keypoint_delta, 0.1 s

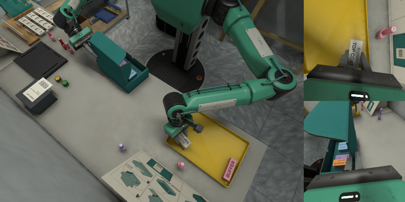R -270 619 568, 64 53 -55, -65 0 -76, 6. L 121 710 187, 23 93 -29, -78 0 -63, 33. Base. Camera 752, -1 89 46, 100 1 0

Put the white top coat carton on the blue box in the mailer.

R500501500497500496505500504 L498456510502500503494500493 B500500500
